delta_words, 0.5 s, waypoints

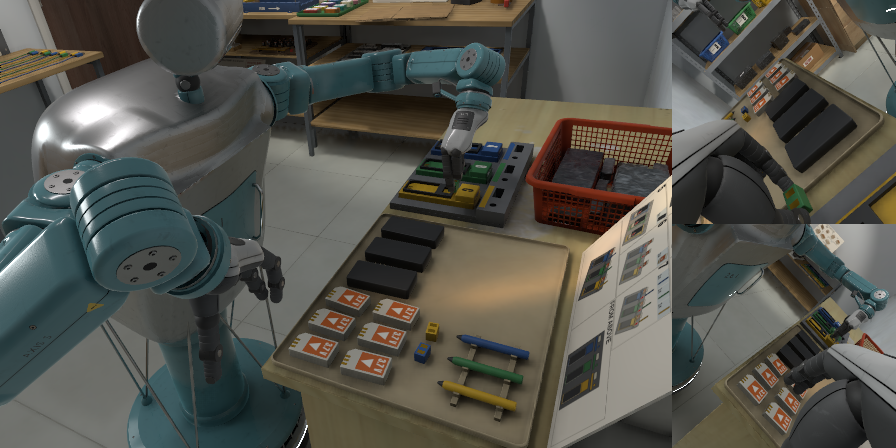R -132 365 389, -1 100 0, 33 0 95, 96, tips 15 -12 123, 21 106 124, 4 106 125. L 187 485 882, 0 100 0, 44 0 90, 10, tips 16 -29 124, 16 -63 125, 7 -45 63. Base. Camera 1317, -5 54 84, 100 9 0

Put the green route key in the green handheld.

R tipaway 0t500500500i500500500 L right 40 down 1 away 122 close 10t501489497i501511497m500500500 B500500500
